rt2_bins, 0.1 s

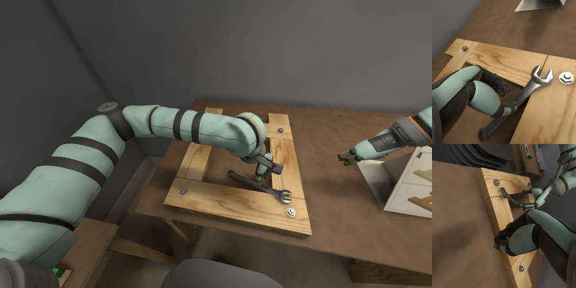R 467 -284 122, 31 -3 -95, -31 94 -14, 0, tips 12 35 104, 18 42 105, 3 41 105. L 404 -64 71, -33 -10 -94, -84 49 24, 22, tips 13 -23 104, 18 -56 105, 4 -59 105. Base. Camera 171 15 460, 66 16 -74, 19 -98 -4

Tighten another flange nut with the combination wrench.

0 128 128 128 128 128 128 255 128 128 128 128 128 128 128 128 128 129 130 126 124 117 134 181 128 128 128 128 128 128 128 128 128 128 128 128
